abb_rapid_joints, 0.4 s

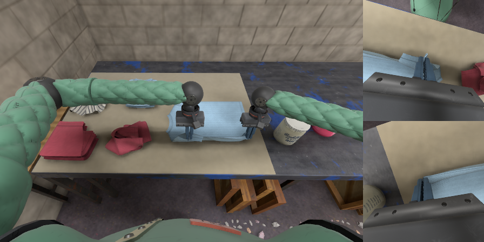R joints 50 64 -71 122 77 -91 56, 549 -324 877, -23 0 -97, 1 100 0, 3. L joints 70 28 -91 120 83 -90 91, 515 -36 928, -23 0 -97, 1 100 0, 4. Torso joints 765. Base. Head 0 52. Camera 138 -4 1517, 62 0 -79, 0 -100 0
T_ROB_R: MoveAbsJ [49.9,64.1,-70.8,121.8,77.2,-91.1,56.1], vmax, fine, tool0;
T_ROB_R: g_MoveTo 3.5;
T_ROB_L: MoveAbsJ [70.5,28.2,-90.9,120.0,82.9,-89.6,91.3], vmax, fine, tool0;
T_ROB_L: g_MoveTo 4.0;
Set_torso [764.9];
Set_base [0.0,0.0,0.0];
Set_head [0.0,51.5];

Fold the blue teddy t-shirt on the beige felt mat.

T_ROB_R: MoveAbsJ [53.1,60.4,-71.3,115.0,84.3,-97.3,53.6], vmax, fine, tool0;
T_ROB_R: g_MoveTo 5.2;
T_ROB_L: MoveAbsJ [71.5,26.9,-87.6,109.2,92.6,-92.7,82.0], vmax, fine, tool0;
T_ROB_L: g_MoveTo 5.4;
Set_base [0.0,-0.1,0.0];
